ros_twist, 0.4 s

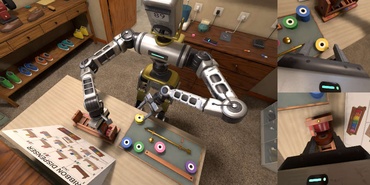R 530 -117 79, 9 15 -99, 99 8 10, 54. L 354 35 97, 51 -44 -74, -62 -78 4, 68. Base. Camera 688 178 799, -53 -27 -81, -47 88 1

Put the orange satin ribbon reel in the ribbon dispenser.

right_twist: {linear: {x: -0.001, y: 0.000, z: -0.020}, angular: {x: 0.00, y: 0.00, z: 0.00}}
right_gripper: {position: 0.046}
left_twist: {linear: {x: -0.010, y: 0.008, z: -0.012}, angular: {x: 0.09, y: -0.03, z: -0.07}}
left_gripper: {position: 0.068}
cmd_vel: {linear: {x: 0.000, y: 0.000}, angular: {z: 0.000}}
